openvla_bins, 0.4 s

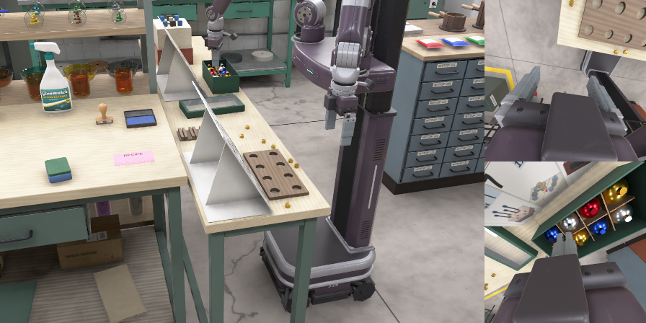R -120 -441 2253, -2 87 49, 16 -48 86, 4. L 268 -80 1408, -2 87 49, -26 -48 84, 94. Base. Camera 841, 2 -87 -49

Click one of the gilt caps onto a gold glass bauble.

104 98 180 129 80 101 0 128 128 128 128 128 128 255 128 128 128
